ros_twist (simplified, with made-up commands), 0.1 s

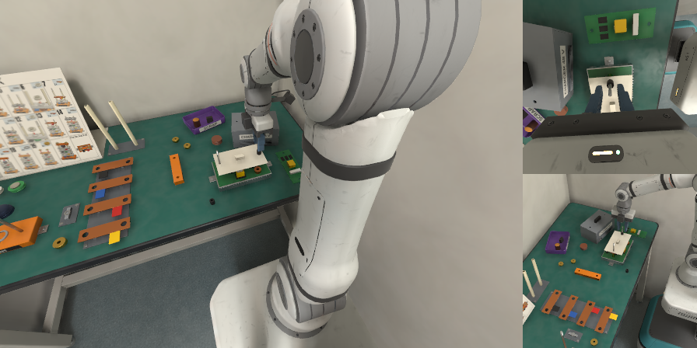R 467 -36 110, 1 0 -100, -100 0 -1, 27. Camera -4 124 555, 60 -22 -77, -34 -94 0

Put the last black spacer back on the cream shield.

twist: {linear: {x: -0.043, y: 0.089, z: 0.106}, angular: {x: 0.01, y: -0.01, z: 0.18}}
gripper: {position: 0.027}
